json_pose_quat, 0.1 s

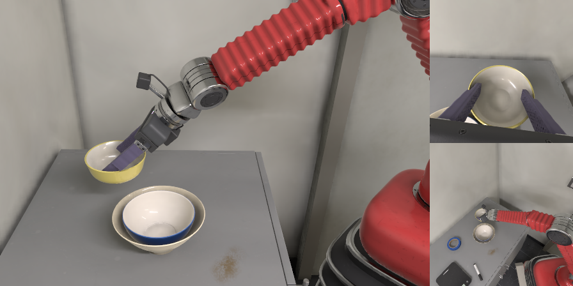R 582 565 149, 57 40 -72, 58 -81 1, 88. Camera -58 963 626, 57 -64 -51, -73 -68 3
{"arm": {"position": [0.582, 0.565, 0.149], "rotation": [0.110, -0.882, -0.284, -0.361], "gripper": 0.088}}

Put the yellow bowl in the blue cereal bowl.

{"arm": {"position": [0.529, 0.568, 0.148], "rotation": [0.110, -0.883, -0.284, -0.358], "gripper": 0.112}}
